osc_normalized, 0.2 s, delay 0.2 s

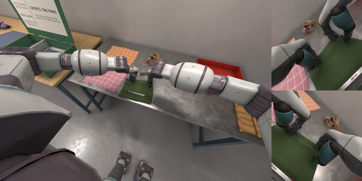R 645 117 26, -15 -6 -99, 93 33 -16, 32, tips 21 32 153, 30 84 154, 6 84 154. L 622 265 22, -10 2 -99, -99 13 10, 0, tips 16 -51 153, 29 -60 154, 5 -65 156. Base. Head 24 57. Camera 156 28 670, 49 22 -84, 41 -91 0

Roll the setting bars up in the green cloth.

[0.000, 0.000, 0.000, 0.000, 0.000, 0.000, 0.46, 0.000, 0.000, 0.000, 0.000, 0.000, 0.000, 0.000, 0.000, 0.000, 0.000, -0.002, -0.002, -0.002, 0.004, -0.003, 1.00, 0.000, 0.000, 0.000, 0.000, 0.000, 0.000, 0.000, 0.000, 0.000, 0.000, 0.000, 0.000, 0.000, 0.000]
